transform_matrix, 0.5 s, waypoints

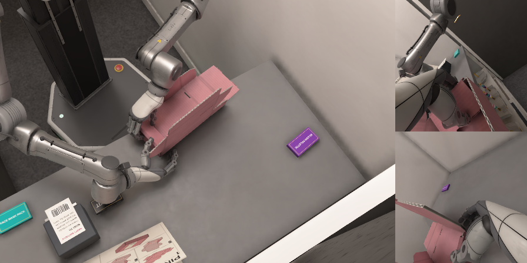R 593 -136 921, -43 88 -22, 84 30 -44, 66, tips 12 9 134, 25 91 135, 6 91 135, -11 92 131. L 490 -118 895, 24 -15 -96, 10 99 -13, 46, tips 14 -20 135, 25 -82 135, 7 -83 135, -11 -83 131. Base. Camera 951 -450 2170, -23 32 -92, 73 68 5
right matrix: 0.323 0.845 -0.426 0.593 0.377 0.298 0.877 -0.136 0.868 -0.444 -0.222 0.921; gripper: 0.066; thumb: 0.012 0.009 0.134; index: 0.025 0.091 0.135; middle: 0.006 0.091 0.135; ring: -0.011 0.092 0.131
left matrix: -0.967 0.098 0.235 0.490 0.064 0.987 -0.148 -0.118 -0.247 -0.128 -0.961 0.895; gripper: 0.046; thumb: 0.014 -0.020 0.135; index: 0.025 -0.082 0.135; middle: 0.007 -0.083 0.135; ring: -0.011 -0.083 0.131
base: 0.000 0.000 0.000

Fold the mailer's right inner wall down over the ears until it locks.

right matrix: 0.311 0.860 -0.404 0.589 0.367 0.283 0.886 -0.131 0.876 -0.424 -0.228 0.925; gripper: 0.062; thumb: 0.012 0.011 0.134; index: 0.025 0.091 0.136; middle: 0.006 0.092 0.135
left matrix: -0.967 0.097 0.234 0.490 0.063 0.987 -0.147 -0.117 -0.245 -0.128 -0.961 0.894; gripper: 0.045; thumb: 0.014 -0.021 0.134; index: 0.025 -0.081 0.135
